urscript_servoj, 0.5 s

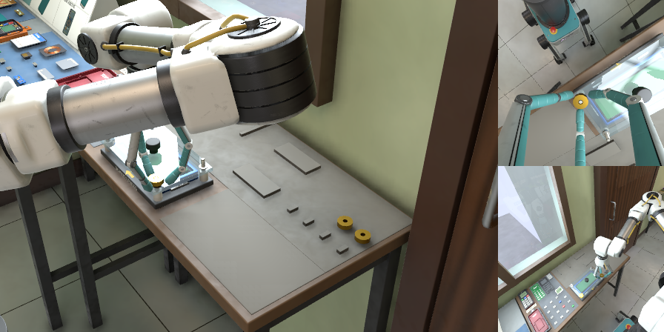R joints 114 32 -106 140 94 -75 74, 391 -27 58, 0 0 -100, 85 52 0, 32, tips 0 -23 199, 20 11 199, -20 9 199. Torso joints 263. Base. Camera 42 -926 782, 42 69 -59, 86 -51 1
servoj([1.9900, 0.5633, -1.8565, 2.4500, 1.6423, -1.3013, 1.2897])
rq_move(208)
set_thumb([0.000, -0.023, 0.199])
set_index([0.020, 0.011, 0.199])
set_middle([-0.020, 0.009, 0.199])
set_torso([0.263])
set_base([0.000, 0.000, 0.0000])

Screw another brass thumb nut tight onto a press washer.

servoj([1.9655, 0.5699, -1.8311, 2.4508, 1.6369, -1.3245, -0.0895])
rq_move(204)
set_thumb([0.000, -0.024, 0.199])
set_index([0.021, 0.011, 0.199])
set_middle([-0.021, 0.012, 0.199])
set_base([0.000, 0.000, 0.0002])
